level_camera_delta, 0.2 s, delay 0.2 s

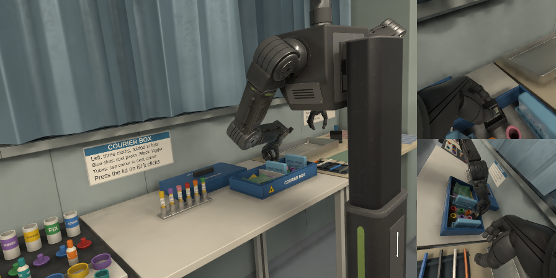R 497 268 1442, 0 100 -1, -100 0 5, 32, tips 13 17 105, 18 62 105, 4 62 105, -11 62 102, -23 63 92. L 277 394 1419, 29 92 25, 60 2 -80, 11, tips 12 -27 105, 18 -51 106, 4 -51 105, -10 -50 102, -23 -47 92. Base. Camera 473, -2 19 98, 99 10 0

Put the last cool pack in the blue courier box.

R500500500500500500501t500500500i500500500m500500500r500500500l500500500 L501505500500500500489t501483494i499511496m499504498r501503499l500500500 B500500500
